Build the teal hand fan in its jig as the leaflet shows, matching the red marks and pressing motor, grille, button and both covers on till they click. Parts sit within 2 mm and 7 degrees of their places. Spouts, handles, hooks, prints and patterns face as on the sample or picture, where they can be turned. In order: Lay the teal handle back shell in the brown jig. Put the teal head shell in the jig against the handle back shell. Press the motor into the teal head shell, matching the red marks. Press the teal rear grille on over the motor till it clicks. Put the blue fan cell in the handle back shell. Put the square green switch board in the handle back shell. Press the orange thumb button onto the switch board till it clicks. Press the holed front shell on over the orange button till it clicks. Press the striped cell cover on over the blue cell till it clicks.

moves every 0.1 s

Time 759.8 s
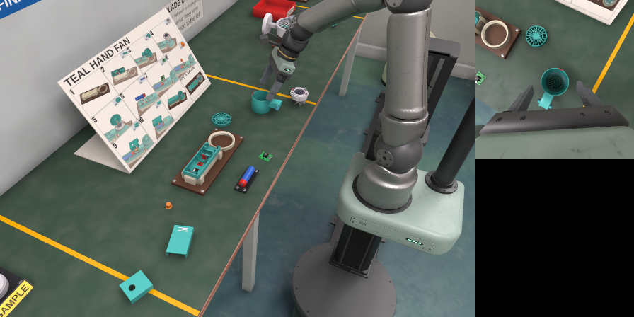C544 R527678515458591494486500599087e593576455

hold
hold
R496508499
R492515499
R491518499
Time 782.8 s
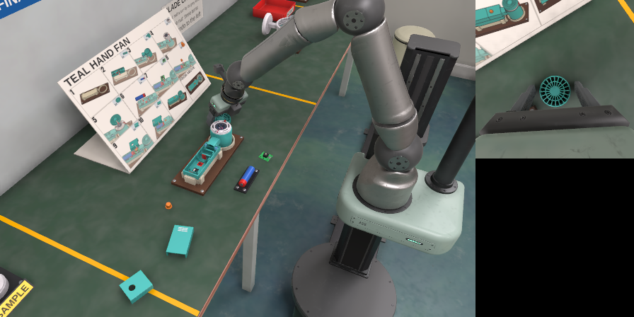C544 R490694500472590534578500563079e567583447

R500500500500500500497
hold
R500500500500500500497
hold
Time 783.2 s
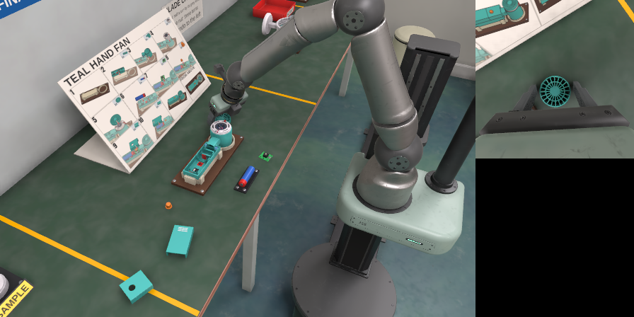C544 R490694500472590534578500563073e567583447

R500500500500500500497
hold
R500500500500500500497
hold
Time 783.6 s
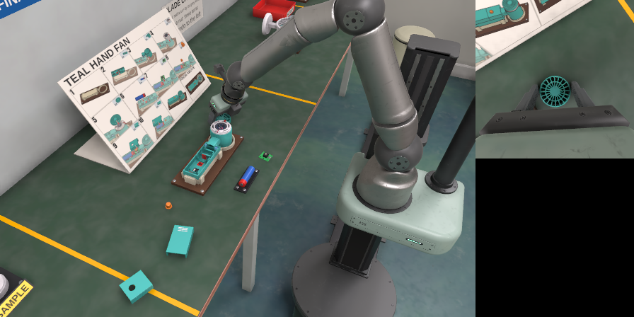C544 R490694500472590534578500563067e567583447

R500500500500500500497
hold
R500500500500500500497
hold
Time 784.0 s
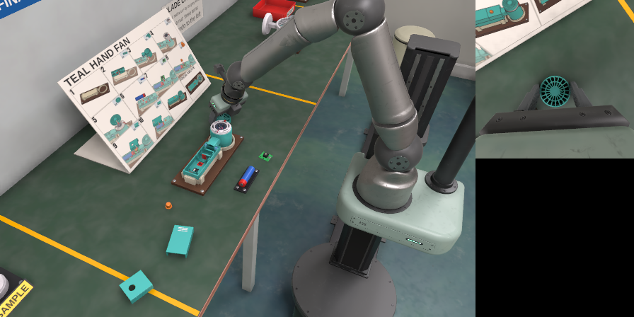C544 R490694500472590534578500563061e567583447

R500500500500500500497
hold
R500500500500500500497
hold
R500500500500500500497
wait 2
R500486499
R500470496500501500500
R501459489500502500500
